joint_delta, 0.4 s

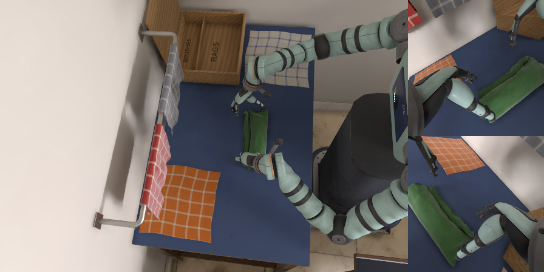R joints 53 21 -26 85 78 -112 68, 544 -70 93, -35 12 -93, 92 25 -31, 81, tips 13 -10 104, 18 88 105, 4 88 105. L joints 35 26 -19 105 67 -100 73, 516 114 84, -16 -36 -92, -99 7 14, 78, tips 13 6 105, 18 -85 106, 3 -84 105. Torso joints 237. Base. Camera 519 560 1364, 13 -37 -92, -99 -12 -9

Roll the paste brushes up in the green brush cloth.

R539460480432524465584500t500500500i500500500m500500500 L470496512503491544480499t500499500i500500500m500500501 B500500500
